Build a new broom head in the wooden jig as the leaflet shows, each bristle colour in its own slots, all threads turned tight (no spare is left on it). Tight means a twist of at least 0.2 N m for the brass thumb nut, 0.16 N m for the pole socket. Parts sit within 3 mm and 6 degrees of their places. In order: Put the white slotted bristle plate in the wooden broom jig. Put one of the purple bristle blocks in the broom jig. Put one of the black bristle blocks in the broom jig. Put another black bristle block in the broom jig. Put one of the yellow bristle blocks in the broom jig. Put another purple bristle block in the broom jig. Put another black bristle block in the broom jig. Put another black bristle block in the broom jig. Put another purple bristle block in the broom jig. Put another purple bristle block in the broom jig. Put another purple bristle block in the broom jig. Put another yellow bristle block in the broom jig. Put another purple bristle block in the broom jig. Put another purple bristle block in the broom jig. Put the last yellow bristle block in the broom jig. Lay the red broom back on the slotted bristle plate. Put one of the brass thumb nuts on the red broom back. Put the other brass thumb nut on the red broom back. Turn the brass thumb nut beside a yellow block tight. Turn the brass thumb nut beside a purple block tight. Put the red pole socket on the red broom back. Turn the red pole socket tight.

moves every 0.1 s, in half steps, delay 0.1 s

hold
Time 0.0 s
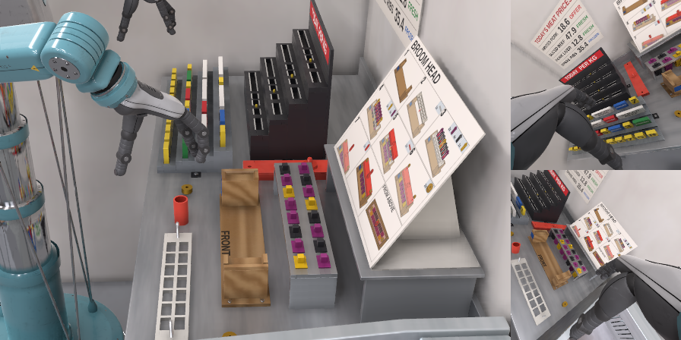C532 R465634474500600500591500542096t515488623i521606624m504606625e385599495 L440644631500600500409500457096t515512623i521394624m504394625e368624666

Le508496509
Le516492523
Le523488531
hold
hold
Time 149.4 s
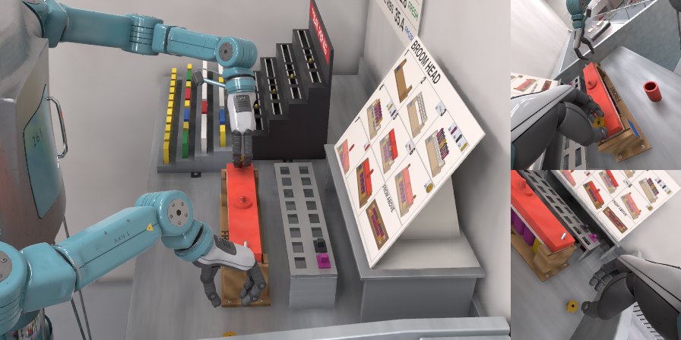C532 R491701475500600500598500521030t515524624i523570625m507569625e418645415 L493694579500600499478501598017t515469624i525437625m506436625e435651647

R499528498500508500500t500499500
R499530498500510500500
R499530498500510500500
R499528498500508500500
R500524500500506500500
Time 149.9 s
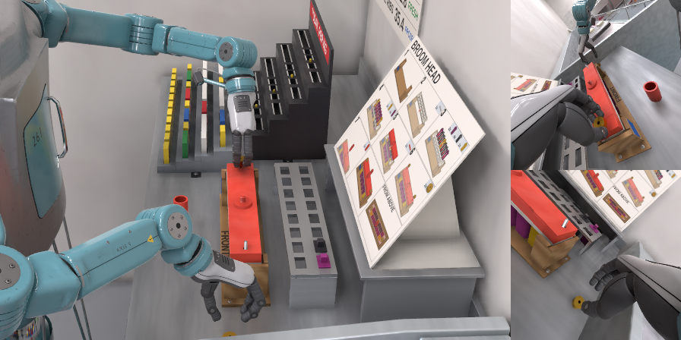C532 R491710474499600500599501512032t515523624i523571625m506570625e419649416 L493694579500600499478501598017t515469624i525437625m506436625e435651647

R500518500500506500500
R500510500
hold
hold
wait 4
R498526497
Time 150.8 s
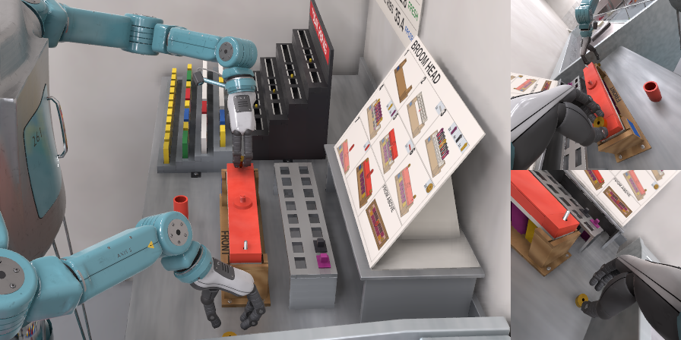C532 R491712474499600500600501510032t515523624i523571625m506570625e419650417 L493694579500600499478501598017t515469624i525437625m506436625e435651647

R497550495t500503500i500499500m500498500
R498546497t500505500i500496500m500496500
R499524498m500496500
R499510498499500498500t500504500i500496500m500496500
R500506500t500504500i500496500m500496500
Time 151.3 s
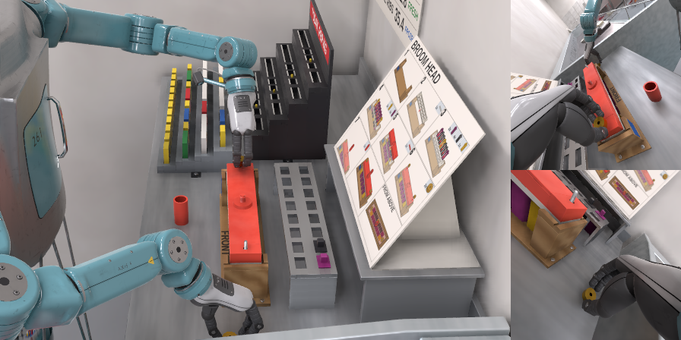C532 R491720473499600500600501510025t515527624i523568625m506567625e419653418 L493694579500600499478501598017t515469624i525437625m506436625e435651647

Rt500504500i500496500m500496500
Rt500499500i500496500m500496500
Rt500502499i500500499m500499500
Rt500508498i500498499m500498499
Rt501514496i499497499m500497498
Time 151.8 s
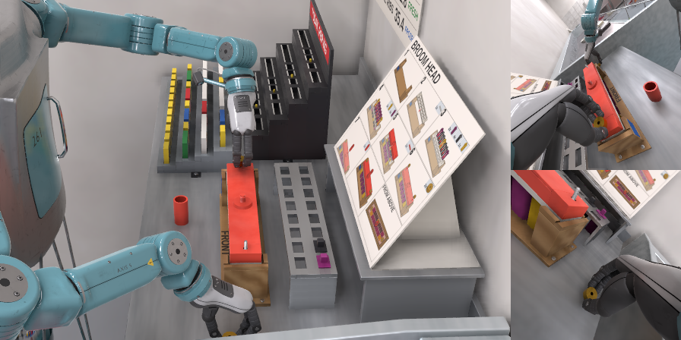C532 R491721473500600500600500510020t515528624i524564625m506563625e419654418 L493694579500600499478501598017t515469624i525437625m506436625e435651647

Rt501514496i499495499m500495498
R500498500t501512497i499494499m499494498
R498490501
R500478500
R500464500
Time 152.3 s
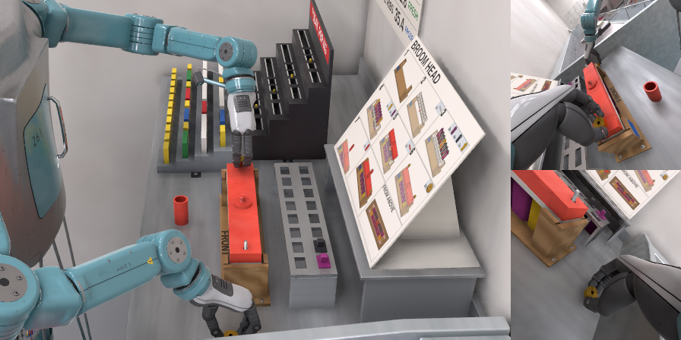C532 R491719473500600500600500510017t516531624i524565625m506563625e419653418 L493694579500600499478501598017t515469624i525437625m506436625e435651647

R499454503
R501442506 Li498506498m501506497
R502436511
R502434520
R506438529e522486505
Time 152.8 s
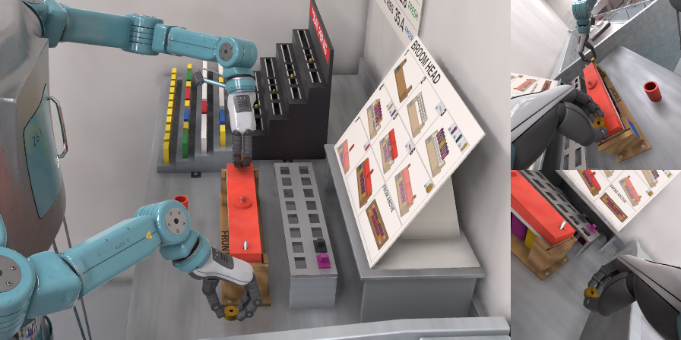C532 R491706475500600500600500510017t516531624i524565625m506563625e419649417 L493694579500600499478501598017t515469624i524437625m507436625e435651647

R510448543e535492516
R510456552
R510462559
R511466561
R511468561
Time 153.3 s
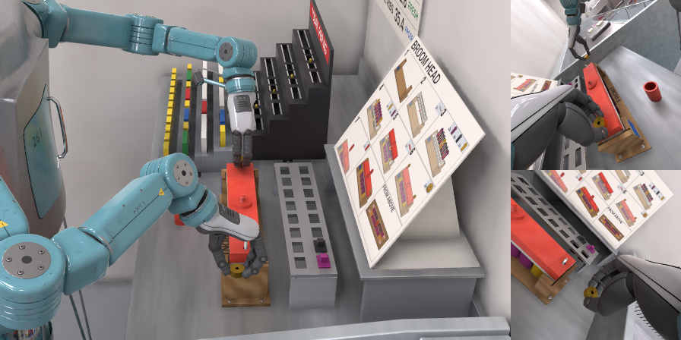C532 R494693489500600500600500510017t516531624i524565625m506563625e431649424 L493694579500600500478500598017t515469624i524437625m507436624e435651647

R513468560
R511468561
R512474558
R510490548
R507506535
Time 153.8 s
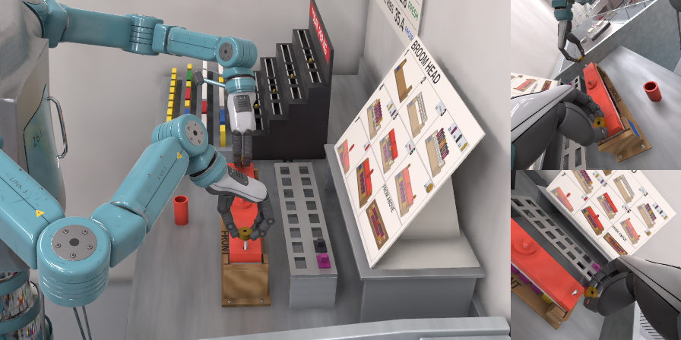C532 R497686504500600500600500510017t516531624i524565625m506563625e441650434 L493694579500600500478500598017t515469624i524437625m507436624e435651647

R502508520
hold
hold
Rt500510497i499493498m501495498
hold
hold
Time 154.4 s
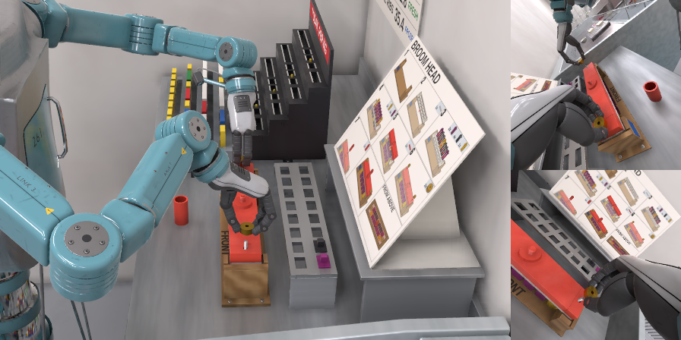C532 R497687507500600500600500510017t516531624i524565625m506563625e443651438 L493694579500600500478500598018t515469624i524437625m507436624e435651647

hold
R498512497
R495524496
R496520498
R500508500 Lt502489497
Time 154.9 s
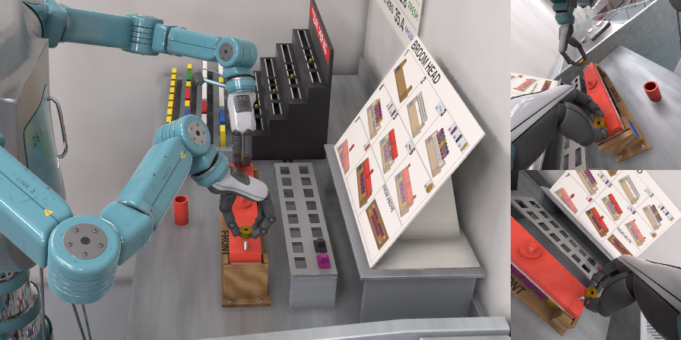C532 R496690506500600500600500510018t515531624i524564625m507563625e442653437 L493694579500600500478500598018t515469624i524437625m507436624e435651647

R500506500
R500510500
hold
hold
hold
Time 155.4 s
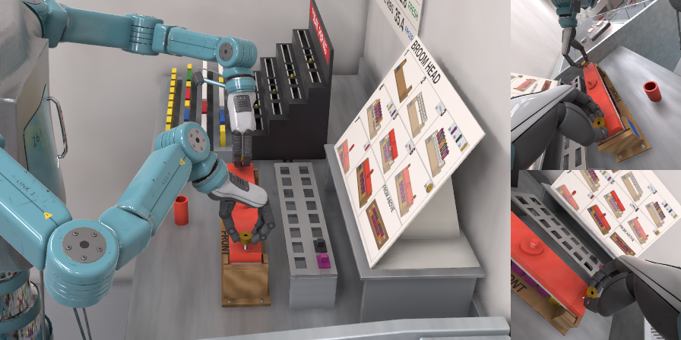C532 R497692507500600500600500510018t515531624i524564625m507563625e442653437 L493694579500600500478501598018t516469624i524437625m507436624e435651647

R499508498 L499498498500502500500
R499516498t501508498i499495499m500496498e498500497 L501498497500504500500
R500514500t500503499i500498499m500499499
Rt500499500i500501500m500501500 L499498498
Rt500499500i500502500m500502500
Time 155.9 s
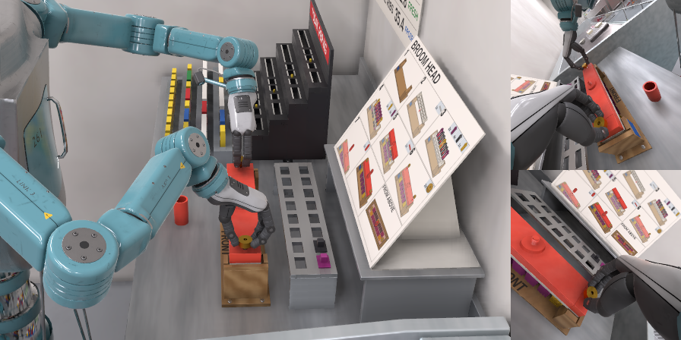C532 R497694506500600500600500510021t515529624i524565625m507564625e442653437 L493694578500600500480500598018t516469624i524437625m507436624e436651646

Rt500499500i500503500m500502500
Rt500498500i500503500m500503500
Rt500495500i500504500m500506500
Rt500495500
hold
Ri500501500
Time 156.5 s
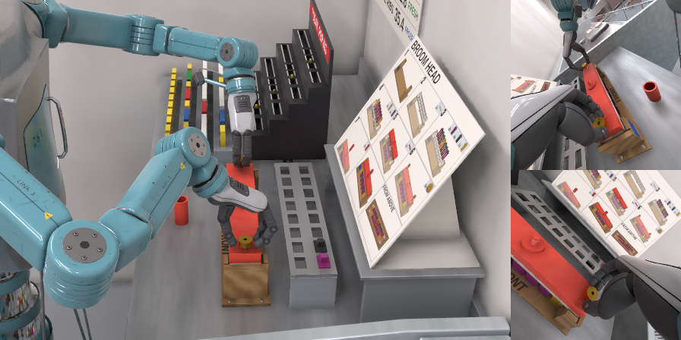C532 R497694507500600500600500510030t515524624i524569625m507570625e442653437 L493694578500600500480500598018t516469624i524437625m507436624e436651646

hold
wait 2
R500498500500502500500
R503500501500504500500t500503500i500498500m500498500
R503500501502506499500t500505500i500496500m500496500
R501500502500506500500i500496500
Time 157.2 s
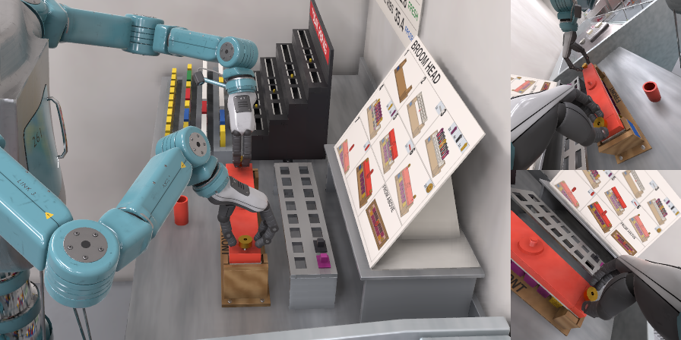C532 R497694507500600500600500508030t515524624i524569625m507570625e442653438 L493694578500600500480500598018t516470624i524438624m507436624e436651646

R498500501500506500500t500504500i500496500m500496500 L500498500
R500500500500508500500t500499500i500496500m500496500 L500498500500504500500
R500500500500524500500i500496500m500496500 L500498500500524500500t500488497m499506498
R500500500500542500500i500496500m500496500 L500498500500544500500
R500500500500550500500i500495500m500496500 L500498500500554500500
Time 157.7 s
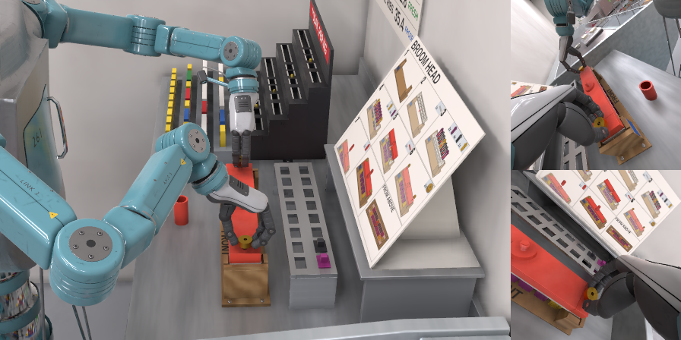C532 R497694507500600500600500493022t515526624i524563625m507564625e443655440 L493694578500600500491500600018t516469624i524438624m506436624e437651645

R500500500500548500500t500501500i500504500m500504500 L500498500500554500500t500491498i499504499m500504499e530486461
R500500500500532500500i499506500m500505500 L500498500500536500500t500497500i500501500m500501500
R498500501500508500500t501502500i499507500m500506500 L500500500502508499500t500501500i500499500m500499500
R500500500500460500500i500503500m500502500 L500500500502460499500t500501500i500499500m500499500
R499500498500414500500i501500500e469472430 L500500500502414499500t500501500i500498500m500498500
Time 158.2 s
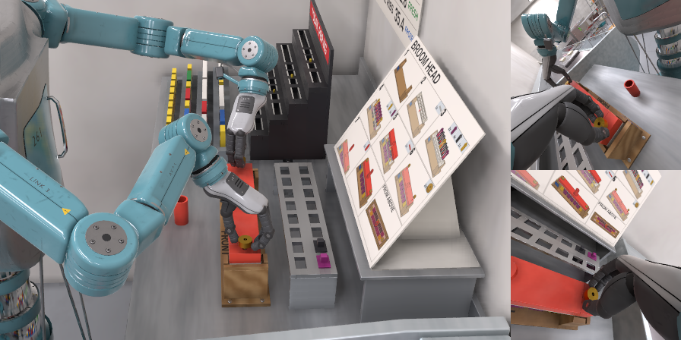C532 R497694507500600501595500470026t515526624i523568625m507568625e446657447 L493694578500600500518500598020t516471625i524436625m506435625e442649638

R499500498500394500500i500499500 L500500500500396500500i500499500
R499498498500394500500 L497500499498396501500t500500499
R500498500500398500500m500499500e477464453 L499500498498400501500t500501500
R502498499502402499500 L500500500497402499500i500501500e481514511
R502498499502404499500 L500500500499404498500t500501500
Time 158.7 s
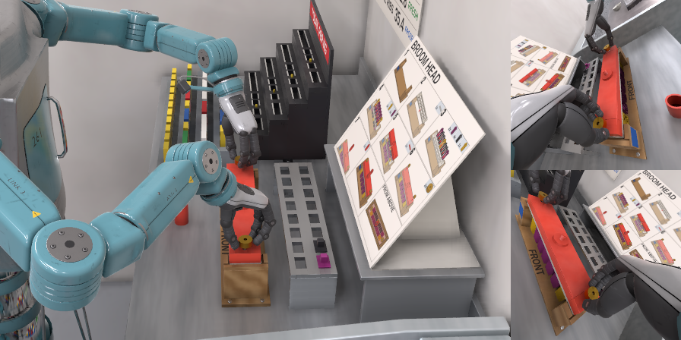C532 R497695507499600499577501564024t515527624i524567625m507567625e439648431 L493694578500600500427499569023t516472625i524435625m506433625e431651651

R503498501502404499500 L501500502500404500500m501501499
R503498501503404501500 L503500501500404500500
R503498501503400501500 L503500501500400500500m500502499
R500498500502394499500 L501500502500394500500
R498500501500390500500 L500500500502390499500
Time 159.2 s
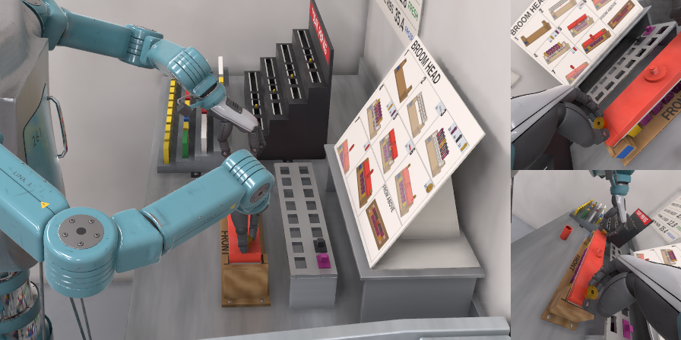C532 R497694507500600500508500600024t515527624i524567625m507567625e443647435 L493694578499600500400499495023t516472624i524435625m507434624e434657643

R501500502500394500500t500502500m500498500 L500500500502394499500t499498500i500499500m500500501e541520408
R501500502500430500500t500505500m500495500 L500500500502430499500t499495500m500503501
R500500500499474498500 Lm500498501
R497498499499500498500t499499500m500495500 L500498500500500500500t500499500m500499500
R499500498499510498500t500503499i500498499m500499499 L500500500500512500500t500495499i500502500m500502499
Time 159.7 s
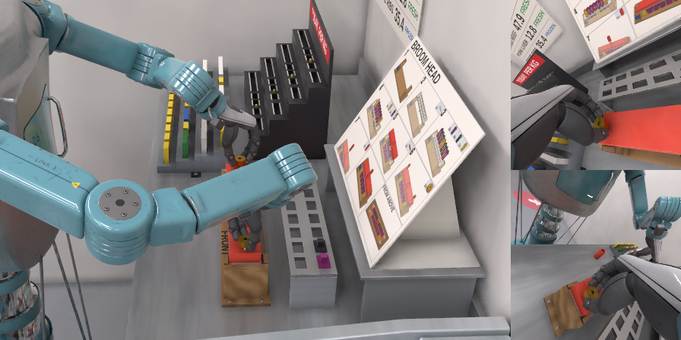C532 R497694507500600501450500586021t515529625i524567626m507564626e453646451 L493694578500600500421500439021t515470625i524434625m506433625e442662627

R502502499498544501500t501508498i500496499m499497498e479500457 L500500500500546500500t500491497i499504499m500505498
R502502499498584501500t502513497i499494499m499496498 L500500500501584502500t500493498i499503500m500503499
R499500498500604500500t502513497i499494499m499494498 L498500501501604502500t500493498m500503499
R497498499502608499500 L498500501498606501500t499492498i500503499m500504499e459468583
R498500501502602499500i499493498m500493497 L500500500497602499500t499491497i500504498m500505498
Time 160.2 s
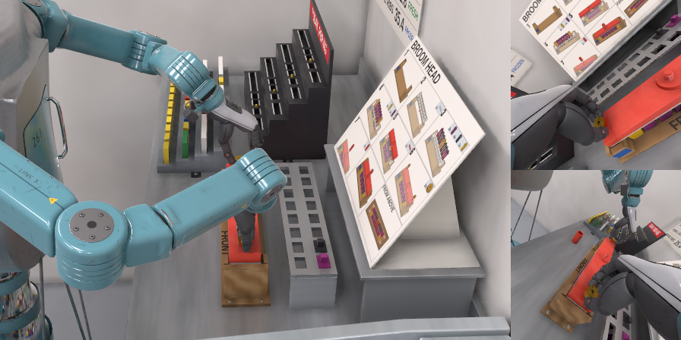C532 R497694506500600499508501600018t515531624i523565625m506563625e446647439 L493694578499600501400500495018t516469624i523435625m506435625e437659639

R498500501502596499500 L500500500497598499500t499490496i500505498
R498500501502592499500t501512496m500494498 L500500500498596501500t499490497m500505498
R499500503503594501500 L500498500498594501500t499489497m500506498e498464520
R501500502502596499500e504524514 L500498500499594498500
R501500502500598500500 L502498499499596498500
